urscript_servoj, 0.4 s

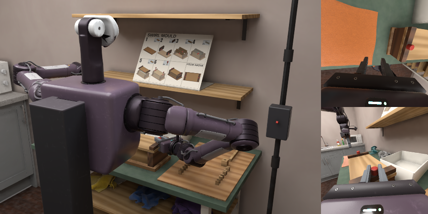R joints 68 52 -117 108 31 10 -116, 491 -2 999, 47 88 -6, 88 -47 0, 20. L joints 118 70 -122 88 -81 24 -76, 470 409 1024, 0 -26 -97, -4 -96 26, 38. Torso joints 777. Base. Camera -697 -656 1588, 84 46 -30, 48 -88 0
servoj([1.1888, 0.9143, -2.0372, 1.8848, 0.5473, 0.1698, -2.0292]) # right
rq_move(209) # right
servoj([2.0533, 1.2304, -2.1228, 1.5280, -1.4127, 0.4123, -1.3317]) # left
rq_move(168) # left
set_torso([0.777])
set_base([0.000, 0.000, 0.0000])

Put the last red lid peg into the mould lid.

servoj([1.1791, 0.9072, -2.0331, 1.8734, 0.5559, 0.1763, -2.0306]) # right
rq_move(255) # right
servoj([2.0520, 1.2276, -2.1230, 1.5249, -1.4122, 0.4137, -1.3322]) # left
set_base([0.000, 0.000, 0.0004])
